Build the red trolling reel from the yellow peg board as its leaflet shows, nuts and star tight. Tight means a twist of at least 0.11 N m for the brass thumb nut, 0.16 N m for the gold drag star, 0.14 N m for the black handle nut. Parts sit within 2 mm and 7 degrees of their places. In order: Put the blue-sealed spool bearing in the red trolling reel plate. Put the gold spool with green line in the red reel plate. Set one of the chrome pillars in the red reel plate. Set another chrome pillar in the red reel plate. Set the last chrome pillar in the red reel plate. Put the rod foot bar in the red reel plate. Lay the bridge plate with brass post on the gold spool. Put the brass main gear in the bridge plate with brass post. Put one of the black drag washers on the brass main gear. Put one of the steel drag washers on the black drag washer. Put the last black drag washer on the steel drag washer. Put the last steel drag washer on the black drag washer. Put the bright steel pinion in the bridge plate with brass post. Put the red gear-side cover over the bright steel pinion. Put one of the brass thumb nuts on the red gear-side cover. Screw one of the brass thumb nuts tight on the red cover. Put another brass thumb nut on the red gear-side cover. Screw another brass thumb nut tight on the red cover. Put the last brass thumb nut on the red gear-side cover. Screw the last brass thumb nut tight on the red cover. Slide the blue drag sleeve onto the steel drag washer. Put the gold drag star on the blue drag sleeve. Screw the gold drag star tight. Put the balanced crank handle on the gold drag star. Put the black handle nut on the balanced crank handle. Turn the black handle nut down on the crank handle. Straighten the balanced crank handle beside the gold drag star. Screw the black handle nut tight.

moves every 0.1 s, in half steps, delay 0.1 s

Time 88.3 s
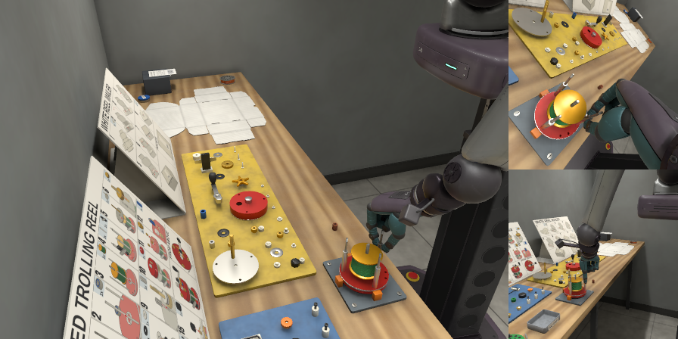C531 R558633397499600502440498580001t515535624i516558626m506544567r491541560l479540554e610500379

Rt500498500i499504500
Rt500499500m500500502r500500502l500500502
Rr500499505
Rt500499500m500500502
Rm500500502l500500502
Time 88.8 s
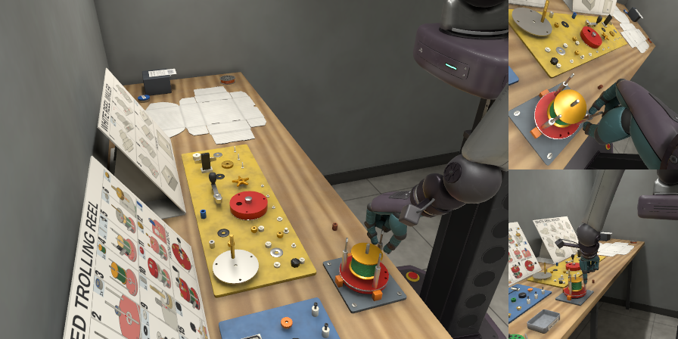C531 R558633397499600502440498580006t515532624i515563626m507544568r491541562l479540556e610500379

Rm500500502r499500502
Rm500500502l500500502
Rm500500502
Rm500500502l500499501
Rm500500502
hold
R499494503m500500502l501499501
R499476503e492474507
R499452503e495454515
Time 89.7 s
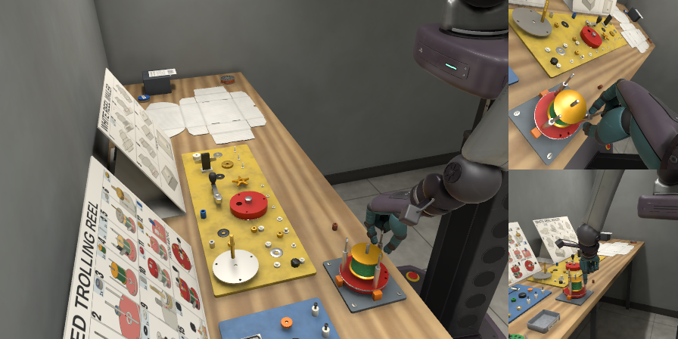C531 R558633397499600502440498580007t515532624i515563626m507544573r490540566l478539559e610500379

R502436503
R499430505
R485440521500494500500
R462454541500486500500
R436474569500478500500
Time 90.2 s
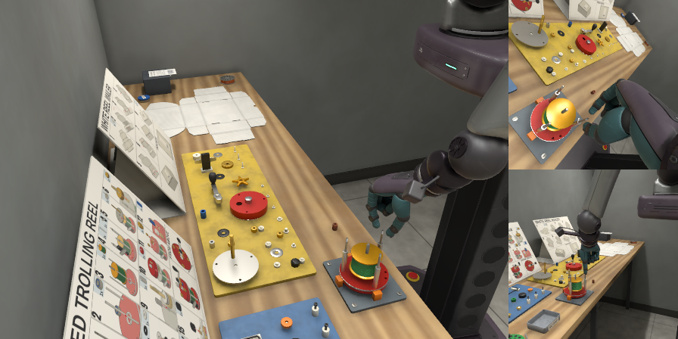C531 R557622398499600502439498579007t515532624i515563626m507544574r490540566l479539560e610489383

R418490589499470498500
R406502600500466500500
R402506605498466501500
R402506605498466501500
R402504605498464501500
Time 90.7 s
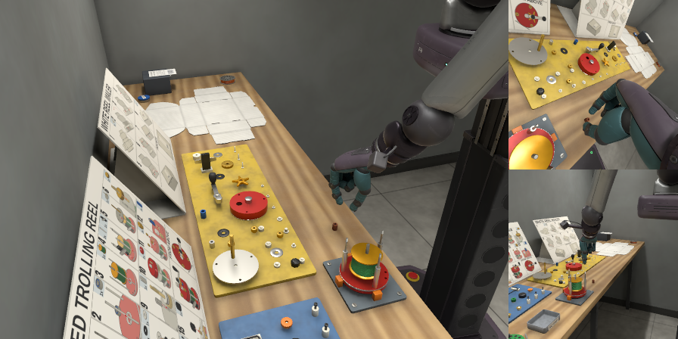C531 R541620415500600502425498566007t515532624i515563626m507544574r490540566l479539560e605492382

R402504605500464500500
R402504605500464500500e452626482
R402504605498464501500e438636493
R402506605498464501500
R402506605498464501500e408638525
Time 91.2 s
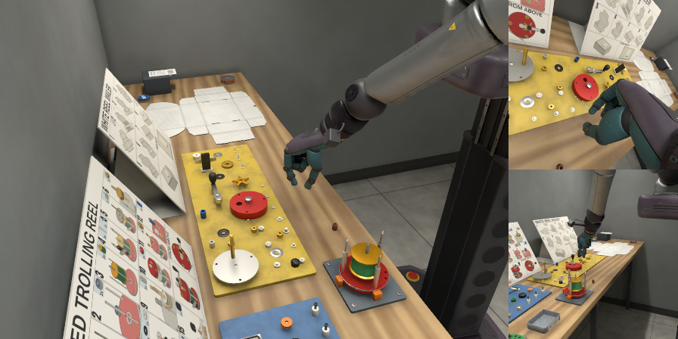C531 R520621436500600501411499545007t515532624i515563626m507544574r490540566l479539560e594513378

R401506603498464501500e396626541
R402506605498464501500e387610556
R404506604498466501500e379594575
R402506605498466501500e377580587
R402506605498466501500e380568600
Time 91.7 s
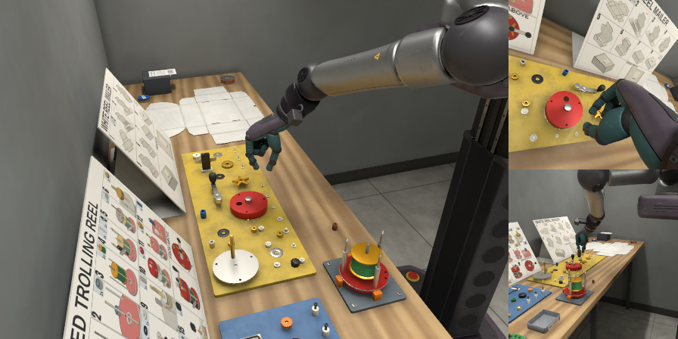C531 R499622457500600501402500520007t515532624i515563626m507544574r490540566l479539560e572538387

R402506605499464503500e385556611
R403504607499464503500e389544622
R403504607498464501500e398534629
R404504604500466500500e406526638
R408506599500466500500e419520637
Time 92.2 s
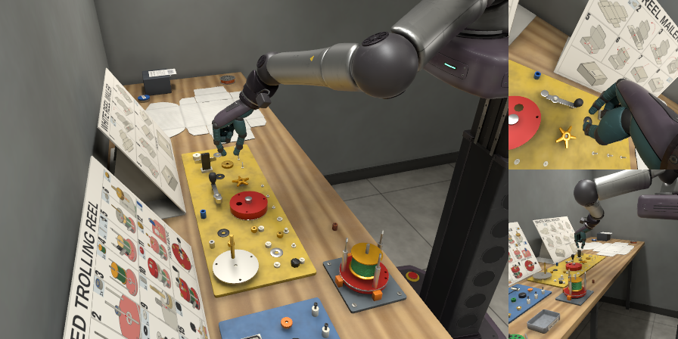C531 R479624478500600500400500495007t515532624i515563626m507544574r490540566l479539560e548549410

R416506590501470502500e432512632
R437510570499476503500e453512608
R459514548499484503500
R479514524
hold
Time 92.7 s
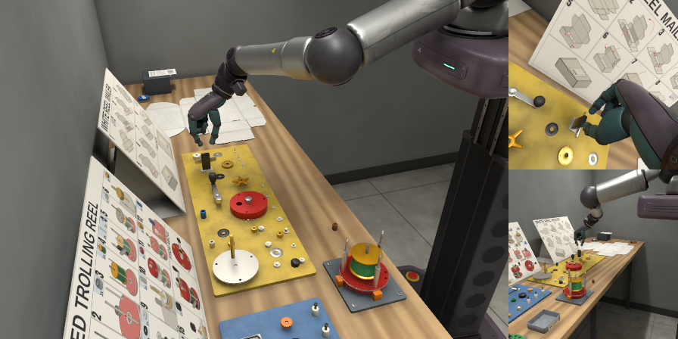C531 R463626495500600500403500475007t515532624i515563626m507544574r490540566l479539560e535552435

hold
hold
hold
R501498502
Rt500494500i500505499
Rt500491500i500508499
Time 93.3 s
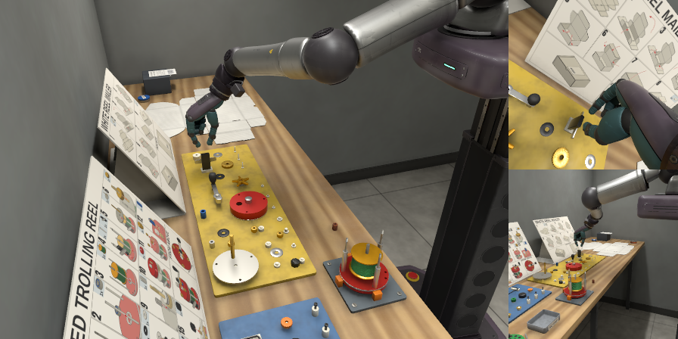C531 R461627497500600500403500474007t515531624i515563626m507544574r490540566l479539560e534553437

hold
hold
hold
hold
R503502501
R502514499
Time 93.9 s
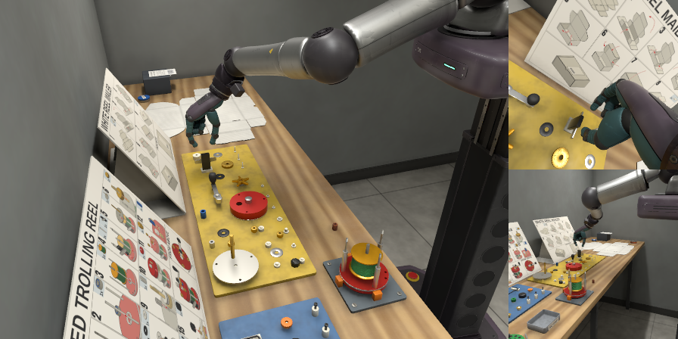C531 R461627497500600500403500474020t515523624i515571625m507544574r490540566l479539560e534553437

R502528499
R502538499
R501540502
R503532501
R503524501
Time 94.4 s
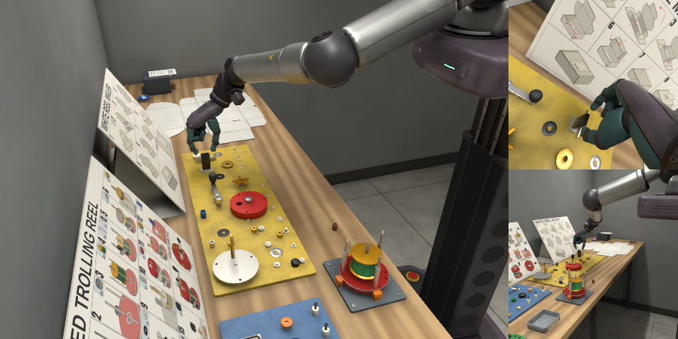C531 R461633496500600500403500474020t515523624i515571625m507544574r490540566l479539560e535555438

hold
R501506502
hold
hold
hold
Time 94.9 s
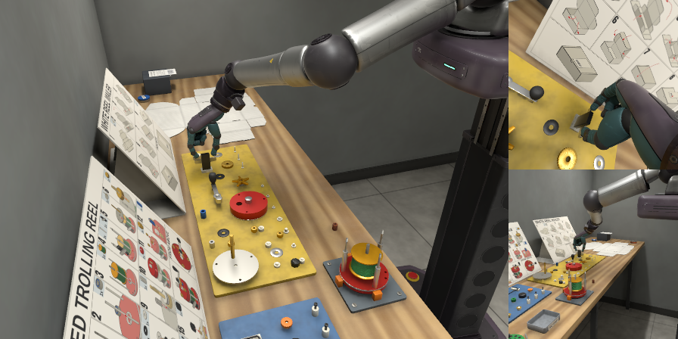C531 R461636497500600500403500474020t515523624i515571625m507544574r490540566l479539560e535556439

hold
hold
R503498498
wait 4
Rt500505500i500497500
hold
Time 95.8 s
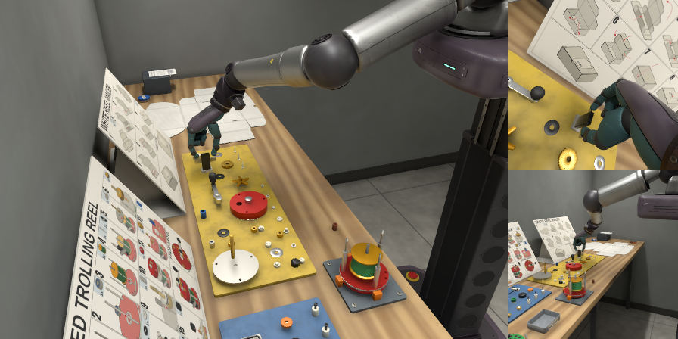C531 R462636496500600500403500474020t515523624i515571625m507544574r490540566l479539560e535556439

Rt500505500i500497500
Rt500504500i500497500
Rt500504500i500497500
Rt500504500i500497500
Rt500499500i500499500
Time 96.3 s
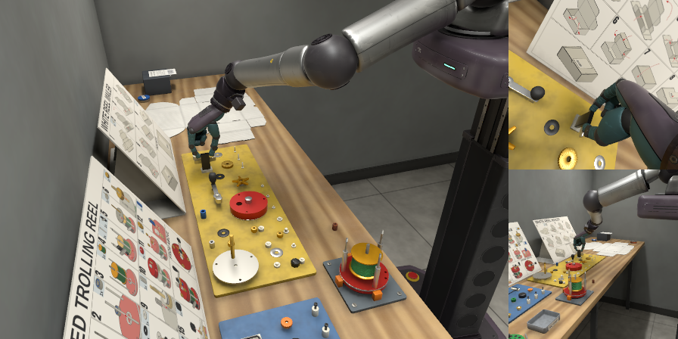C531 R462636496500600500403500474011t515530624i515567625m507544574r490540566l479539560e535556439

Rt500503499i500497499m500499499l500500499
Rt501506498i501494498m500500497r500500497l500500498
Rt501507498i501495499l501500497
Ri501495499m500500497r500500497
Rm500500497r500500497l501501497
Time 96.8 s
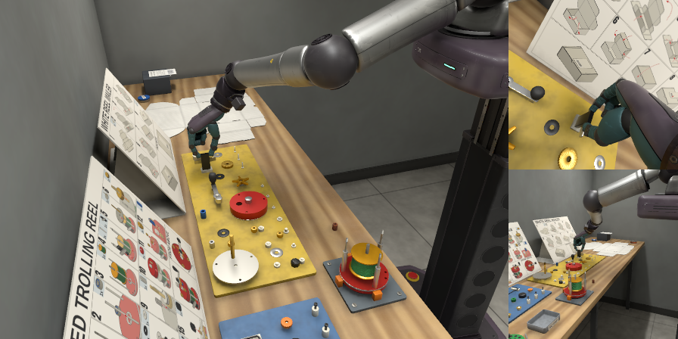C531 R462636496500600500403500474009t515531624i516566625m507544572r490540563l479539557e535556439

Ri500494499m500500497r500500497
Rm500500497r500500497l500500498
Rm500500497r500501497l500501498
hold
R503496501m500500497
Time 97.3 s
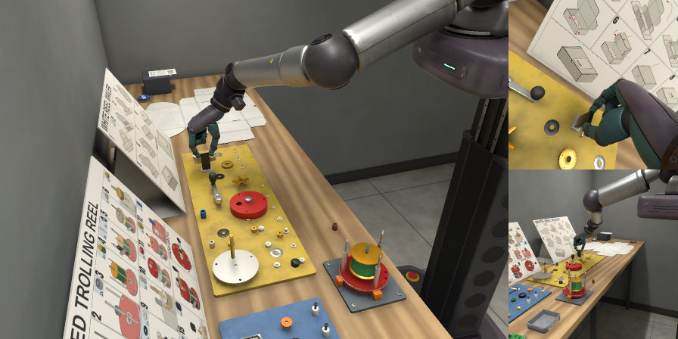C531 R462636496500600500403500474009t515531624i515566625m507544567r490540559l479540553e535556439

R503488501e502502496
R503476501r500501499l500501499
R503458501500502500500
R505442497
R510418489500506500500e499462463
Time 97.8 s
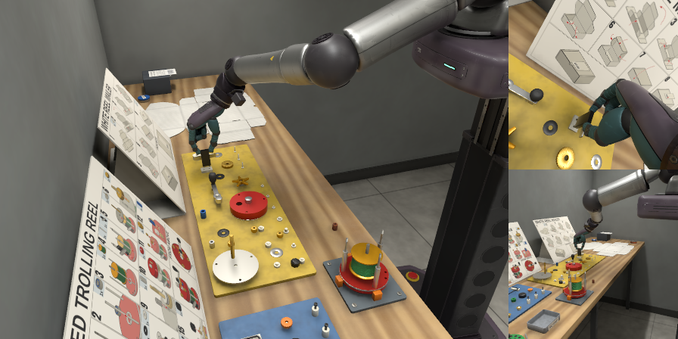C531 R462632496500600500403500474009t515531624i515566625m507544564r490541558l478542552e535555438

R522400478500512500500e507456442
R536392460500522500500e522450412
R556398441499532498500e540448388
R572420422499542498500e563452367
R584442410499550498500e585456358
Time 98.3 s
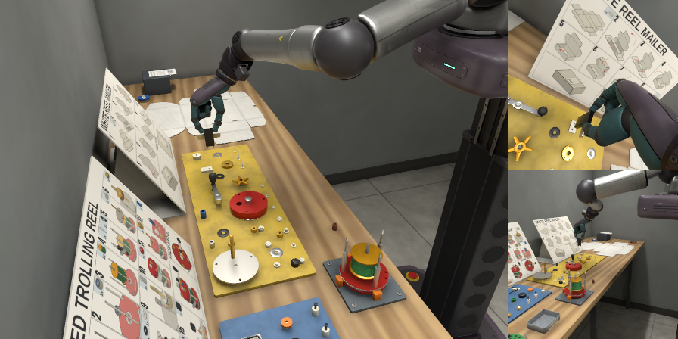C531 R468612489499600500401499488009t515531624i515566625m507544564r490541558l478542552e538546424

R592466401500554500500e608460354
R595480399502558499500e624456361
R597490398501558497500e632452374
R597492398501558497500e637438390
R598492399500558500500e642420403
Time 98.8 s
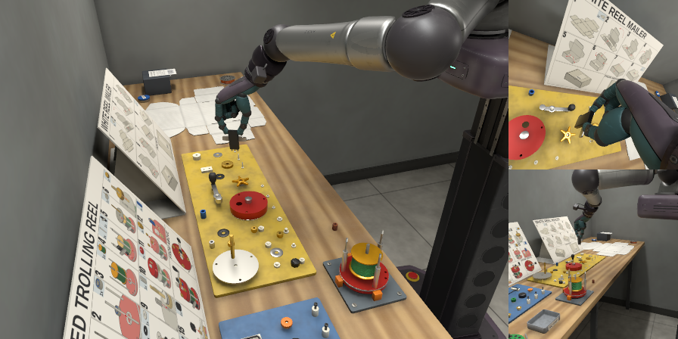C531 R486606469500600500404500527009t515531624i515566625m507544564r490541558l478542552e559537396

R593492402500556500500t499505499r500501499e631402424
R571494425500544500500
R547496451502528499500e555418479
R527498472502518499500e525434495
R521498480501512497500t501507499i501493499e513438499
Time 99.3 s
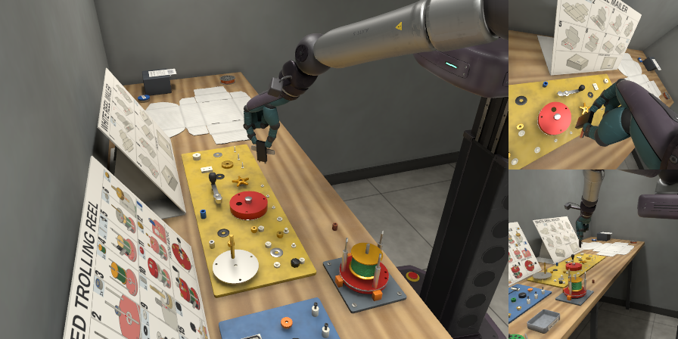C531 R502604452499600500417500556009t514530624i515565625m507544564r490542557l478542552e582521381

R519496481500512500500e509442504
R520498483500512500500e502430508
R520500483500512500500e489414521
R522506487499510498500e463388543
R524518490498510497500e414344594
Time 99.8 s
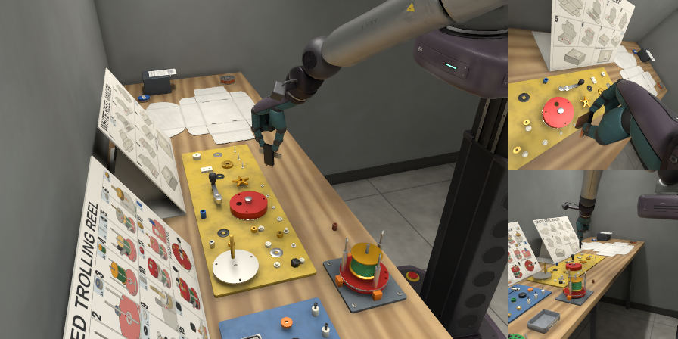C531 R506604448500600500422500563009t514531624i515565626m507544564r490542557l478542552e584507382

R522506482499510498500e380304658
R528486457499518503500e393308680
R549472431502534503500e441356647
R579474411503548501500e485414588
R595484399501556497500e508458537
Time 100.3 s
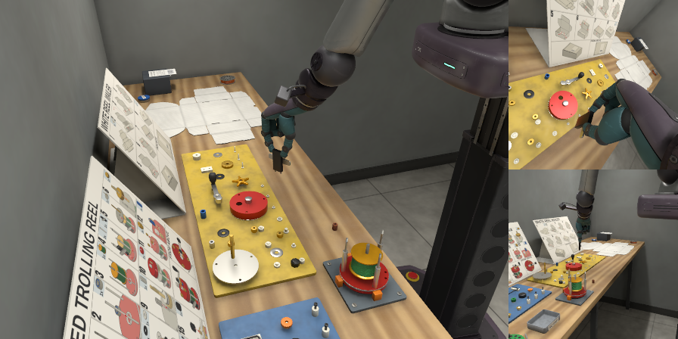C531 R511604440499600500432499573009t514531624i515565626m507544564r490542557l478542552e566473408

R602490397501558497500e516482507
R602494397500558496500e518494491
R602494397501558497500e518504483
R600494398499558498500e518510475
R600496398499558498500e516516472
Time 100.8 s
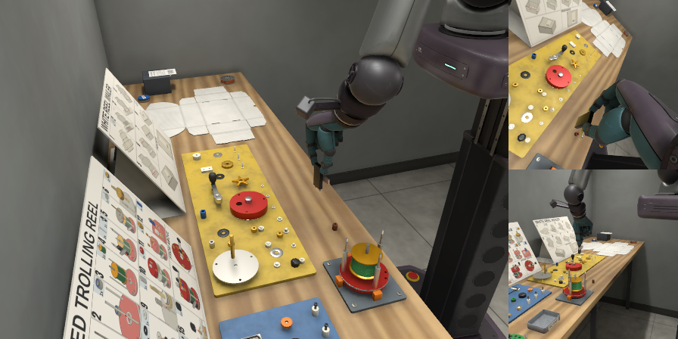C531 R531602419499600500467499594009t514531624i515565626m507544564r490542557l478542552e569468411

R596500400499558498500e528522457
R594510404502556499500e543534439
R590524409502554499500e560546425
R579542418500548500500e561558419
R567560429500540500500e558570421
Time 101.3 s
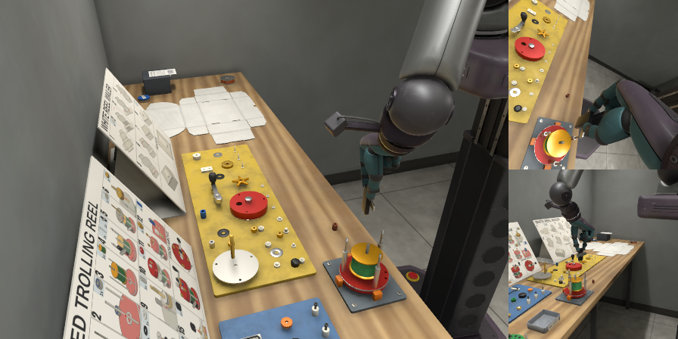C531 R550603398500600501506499600009t514531624i515565626m507544564r490542557l478542552e577472402

R551574449500530500500e550578428
R537584464500522500500e544586434
R523588479498514501500e538588442
R512588488497508499500e523584456
R507580496e508572470
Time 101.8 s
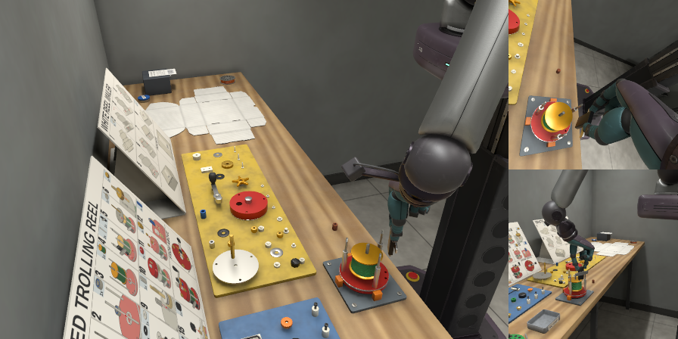C531 R559619389500600501525499597009t514531624i515565626m507544564r490542557l478542552e587488387

R503566501t502506499i501493498e503562477
R504544502e509544483
R501524502e508524490
Re502512496
hold
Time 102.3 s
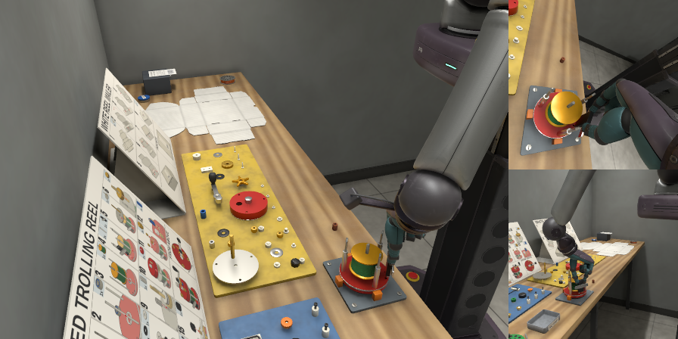C531 R560630388501600500526500597009t515530625i515565625m507544564r490542557l478542552e589500382

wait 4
R502498503
hold
hold
R502498503501500502500t500507498i501494498
hold
R501498506500500504500
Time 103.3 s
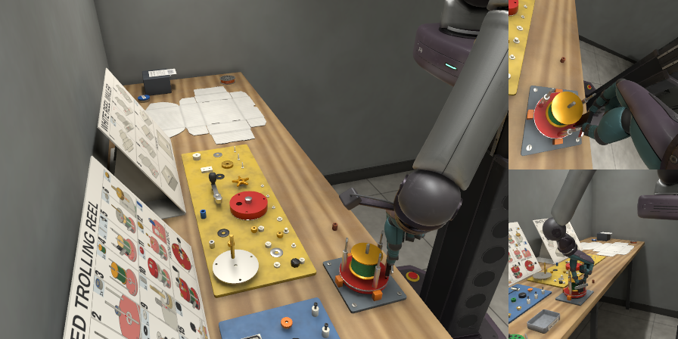C531 R559630388500600500526500597009t515530625i515565625m507544564r490542557l478542552e589500382

hold
hold
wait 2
R503500501
R503502501
R503504501
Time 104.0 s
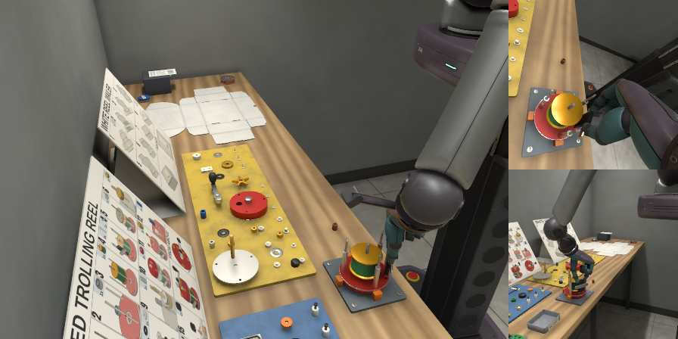C531 R559630389499600500526500597009t515530625i515565625m507544564r490542557l478542552e590500382

R504504502498502501500
R504504502
R504504502
R501504502
R501504502
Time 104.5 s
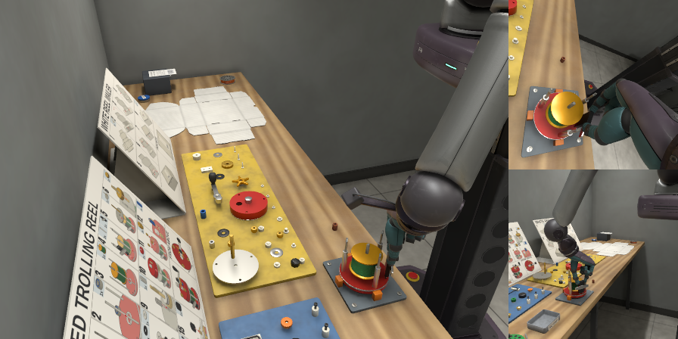C531 R560631389498600500526501596009t515530625i515565625m507544564r490542557l478542552e590501382

R501504502
R501504502
R501504502
hold
R501502502
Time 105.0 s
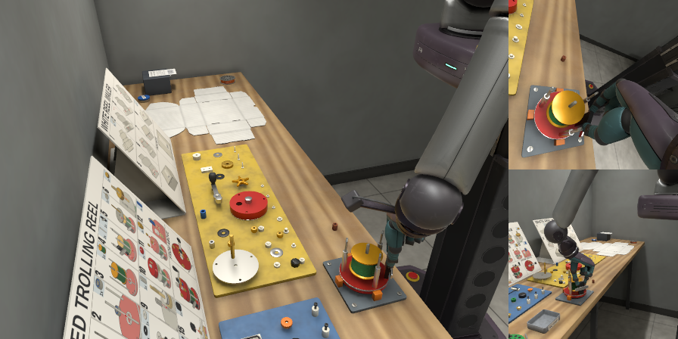C531 R560633389498600500526501596009t515530625i515565625m507544564r490542557l478542552e589502382

hold
hold
hold
Rt500505499i501495499
Rt500502500i500498500
Rt500499500i500501500
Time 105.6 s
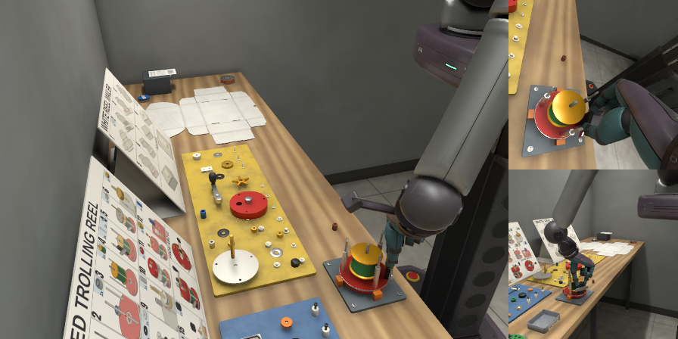C531 R560633389498600500526501596010t515530625i516565625m507544564r490542557l478542552e589502382

Rt500497500i500503500
Rt500496500i500504500
hold
Rt500496500i500501500m500499504r500499502l500499502
Rm500500506r500499504l501497503
Rm499500506l501498504
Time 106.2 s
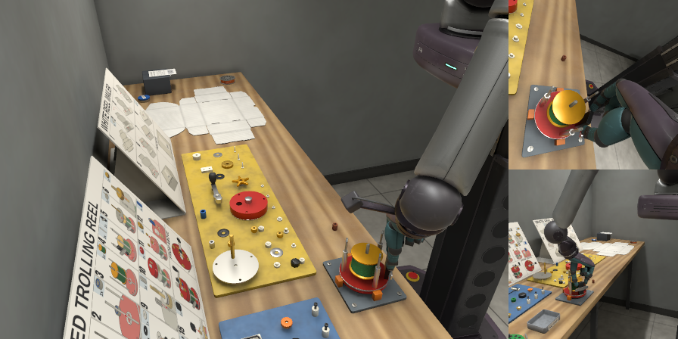C531 R560633389498600500526501596016t515525625i515569625m507544565r490542558l478541552e589502382

Rm499500505l500500502
Rm500500502r500500502l500500502
Ri499500500m500500502r500500502l500500502
Rm500500502
Rr500500502l500500502
Rr500500502
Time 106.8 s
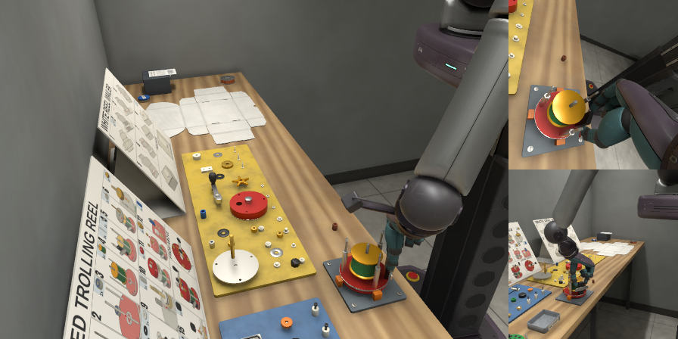C531 R560633389498600500526501596018t515523625i515570625m506543573r490541563l478539558e589502382

Rl500500502
Rr500500502
R501490502r500499501l501500501
R501476502r500499501
R501458502
R502444503
R502440503
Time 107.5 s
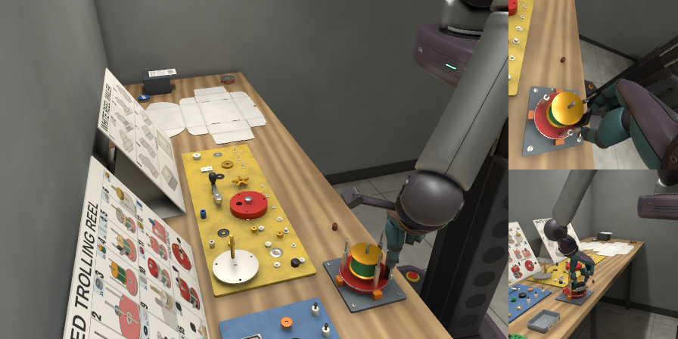C531 R560630388498600500526501596018t515523625i515570625m506543574r490540566l479539560e590500382

R502448503
R501462502
hold
R501490502
hold
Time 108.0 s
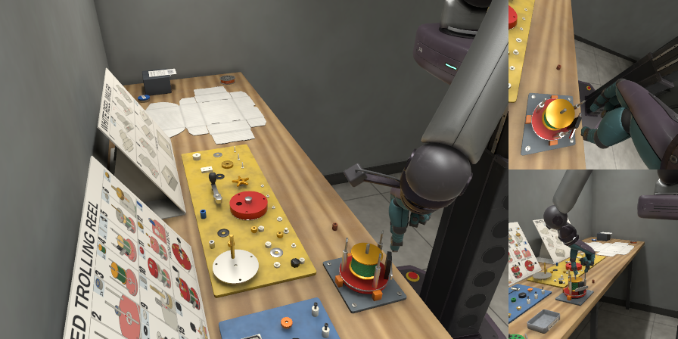C531 R560621389498600500526501596018t515523625i515570625m506543574r490540566l479539560e592492384

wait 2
Ri500501500
Rt500497501i501506502m500500505
Rt500486501i500517502m499506523
Rt500474500i506527500m498529544
Rt500470498i506525498m498552543
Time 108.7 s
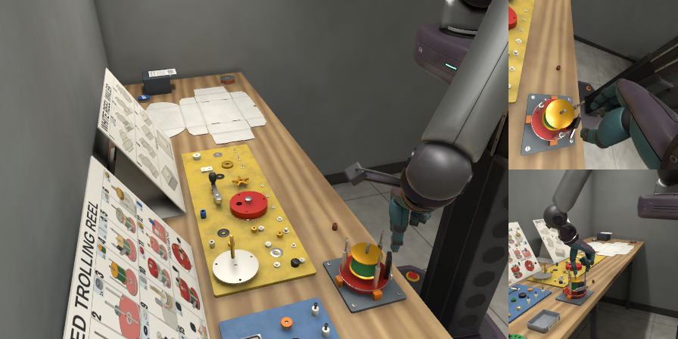C531 R560620389498600500526501596026t515519626i515578627m507543582r490540566l479539560e592492385

Rt500478497i506519497m498551526
Ri504509498m503536507
Rm503517500
hold
hold
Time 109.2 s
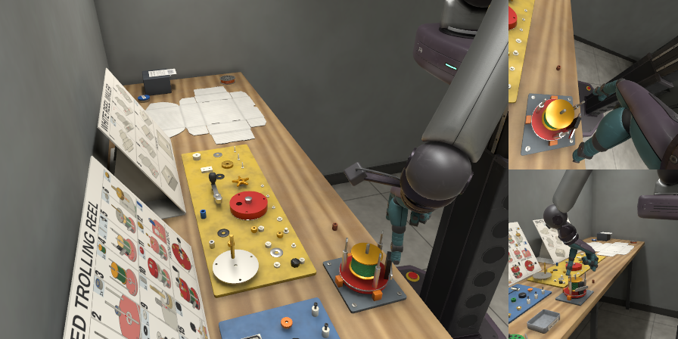C531 R560620389498600500526501596096t515489623i523605624m506604626r490540566l479539560e592492385

R490488503500496500500
R475480505500490500500
R450484509500478500500
R427496514500470500500
R407506516500462500500
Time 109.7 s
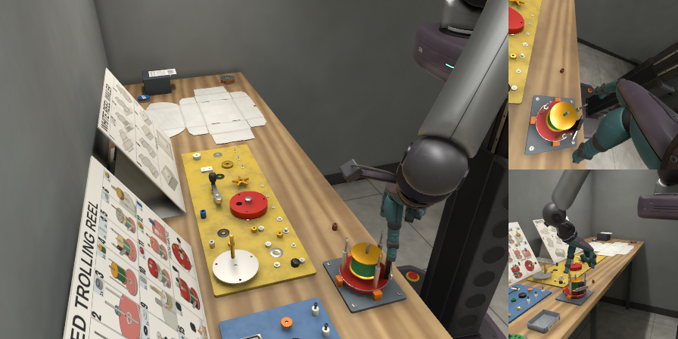C531 R556618389498600500522501598096t515488623i523606624m507606625r490540566l479539560e591490385

R394510517500458500500
R387510518500454500500
R387512518500454500500
R387512518500454500500
R389512517500454500500e452526510
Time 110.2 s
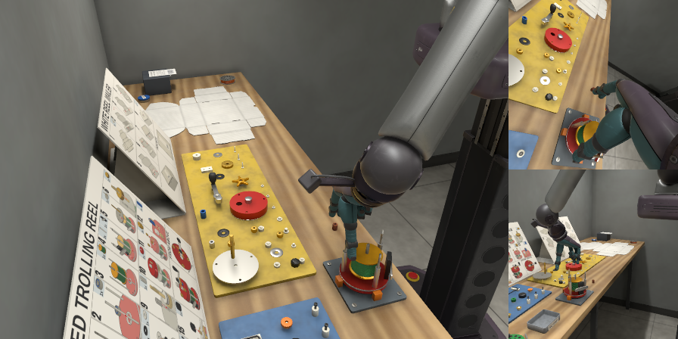C531 R535620392499600500492500600096t515488623i523606624m507606625r490540566l479539560e584495386

R389512517500454500500
R387510518500456500500
R389510520500456500500
R387510518500456500500
R390512519501454502500
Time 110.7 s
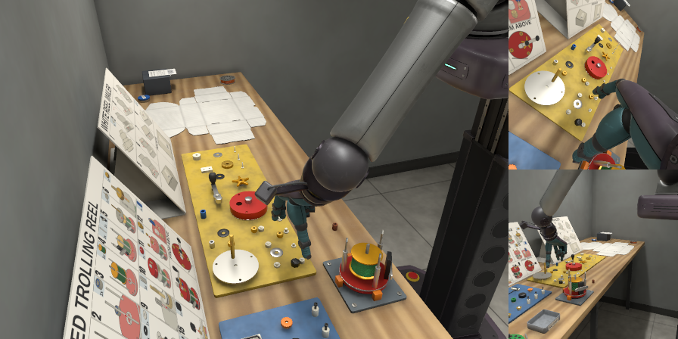C531 R511623395500600500461500592096t515488623i523606624m507606625r490540566l479539560e574500388

R392516518499456503500
R404530515499460503500
R420544515498468501500
R450552509500478500500
R475548505
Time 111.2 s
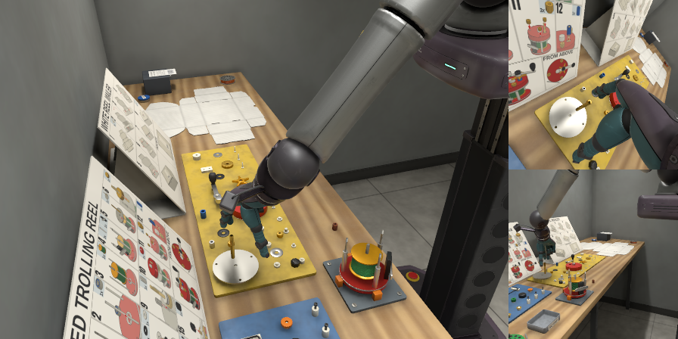C531 R490628398500600500435500576096t515488623i523606624m507606625r490540566l479539560e564507392

R494532501
hold
hold
hold
hold
